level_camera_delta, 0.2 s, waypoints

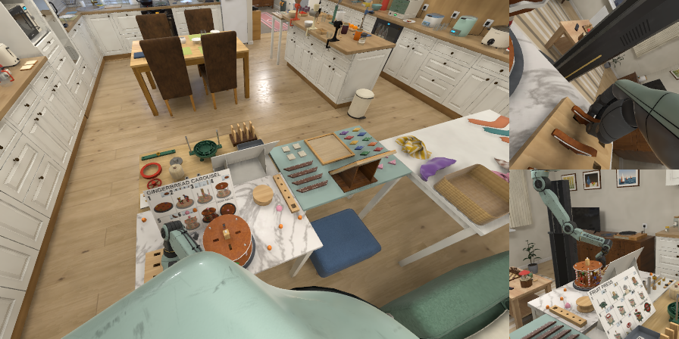R -351 978 180, -33 94 -9, 27 1 -96, 4, tips 19 45 148, 30 68 150, 8 68 149, -13 48 73. Base. Head 54 50. Camera 1038, 0 77 64, 100 0 0

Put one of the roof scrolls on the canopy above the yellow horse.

R501479500501512500496t503526489i498486494m499486493r500501498 B500500500
